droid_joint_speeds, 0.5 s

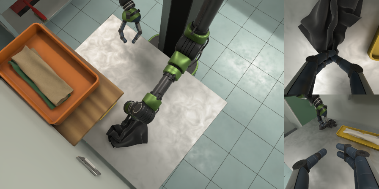R joints -9 -41 125 66 -70 25, 313 -39 1034, 69 47 -54, 57 -82 0, 24, tips 0 -21 145, 12 20 146, -12 20 147. L joints 6 16 70 37 -88 86, 562 213 898, 0 6 -100, 7 -100 -6, 0, tips 0 6 145, 12 2 145, -12 -4 146. Torso joints 795. Base. Camera 726 415 2141, -21 -19 -96, -66 75 0

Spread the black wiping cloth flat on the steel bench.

[-0.01, 0.01, -0.04, 0.01, 0.02, -0.03, 0.81, 0.000, 0.000, 0.000, 0.000, 0.000, 0.000, 0.000, 0.000, 0.000, 0.00, 0.01, -0.06, 0.00, 0.04, -0.03, 1.00, 0.000, 0.000, 0.000, 0.000, 0.000, 0.000, 0.000, 0.000, 0.000, 0.082, 0.000, 0.000, 0.000]
